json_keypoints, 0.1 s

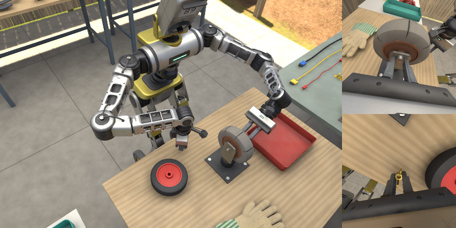R 380 -181 35, 1 1 -100, 73 -68 0, 17. L 545 -9 149, 2 -82 -57, -100 -3 0, 23. Base. Camera 777 -563 918, -50 40 -77, 59 81 3
{"right": {"points": [379.3, -181.6, 155.3, 366.8, -168.4, 35.3, 393.7, -193.3, 35.3]}, "left": {"points": [542.2, 89.4, 217.7, 523.6, -9.7, 149.3, 566.4, -8.4, 149.2]}, "base": [0.0, 0.0, 0.000]}

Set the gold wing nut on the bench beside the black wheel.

{"right": {"points": [378.8, -180.9, 139.0, 371.2, -174.0, 19.1, 385.9, -187.8, 19.0]}, "left": {"points": [542.1, 89.5, 217.7, 535.1, -9.3, 149.3, 555.1, -8.7, 149.3]}, "base": [-0.1, 0.1, 0.000]}
